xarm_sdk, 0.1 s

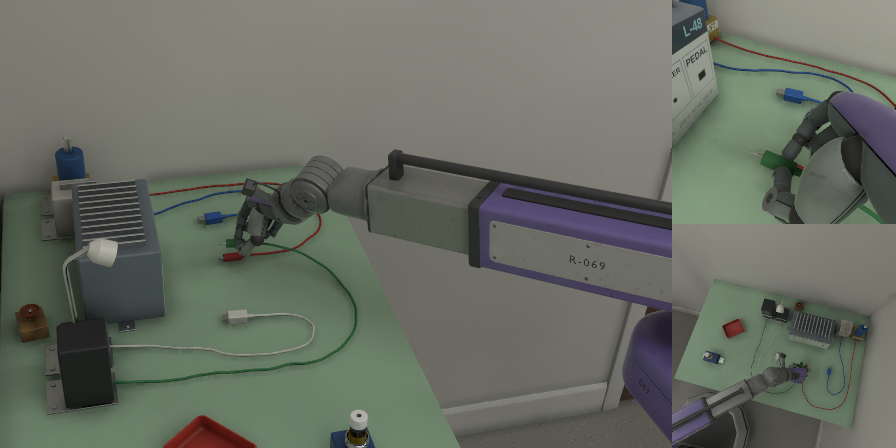R 540 -581 47, 48 -1 -88, -12 -99 -5, 0, tips 18 36 104, 19 59 103, 7 33 72, -8 29 67, -17 31 58. Base. Camera 831 655 961, -29 -77 -56, -95 32 5
arm.set_servo_cartesian([540.3, -580.5, 46.6, -176.7, -28.4, -8.2])
arm.set_gripper_position(0)
arm.move_thumb(17.8, 35.6, 104.0)
arm.move_index(18.9, 58.6, 103.5)
arm.move_middle(6.9, 32.5, 72.3)
arm.move_ring(-7.8, 28.7, 66.6)
arm.move_little(-16.8, 31.0, 58.3)
base.move(0.0, 0.0, 0.0)

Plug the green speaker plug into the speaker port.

arm.set_servo_cartesian([581.1, -603.7, 52.8, -174.8, -28.3, -6.6])
arm.move_thumb(17.8, 38.8, 101.5)
arm.move_index(19.9, 53.6, 100.5)
arm.move_middle(6.9, 32.5, 70.3)
arm.move_ring(-7.8, 28.6, 63.7)
arm.move_little(-16.8, 31.0, 57.3)
base.move(0.0, 0.2, 0.0)
